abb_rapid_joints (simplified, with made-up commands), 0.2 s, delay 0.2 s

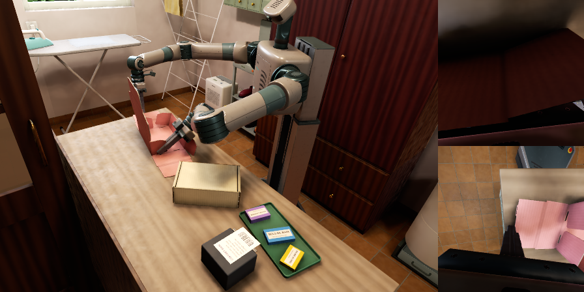R joints 82 36 -85 77 92 -85 26, 702 -232 21, -4 16 -99, -24 96 16, 0. L joints 84 31 -113 127 23 -99 119, 626 166 19, 77 21 -60, -26 97 0, 2. Torso joints 659. Base. Camera 636 1254 767, -21 -81 -55, -98 21 6
T_ROB_R: MoveAbsJ [82.4,36.0,-85.1,76.7,92.2,-84.9,26.2], v10, fine, tool0;
T_ROB_R: g_MoveTo 0.0;
T_ROB_L: MoveAbsJ [84.4,30.5,-112.8,127.0,22.9,-99.2,119.1], v10, fine, tool0;
T_ROB_L: g_MoveTo 2.0;
Set_torso [658.9];
Set_base [0.0,0.0,0.0];

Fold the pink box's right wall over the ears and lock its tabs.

T_ROB_R: MoveAbsJ [76.8,37.7,-75.7,69.9,107.5,-83.4,15.2], v200, fine, tool0;
T_ROB_L: MoveAbsJ [83.7,30.4,-113.2,126.2,22.2,-98.0,119.2], v40, fine, tool0;
T_ROB_L: g_MoveTo 0.0;
Set_torso [658.1];
Set_base [-0.1,0.1,0.0];
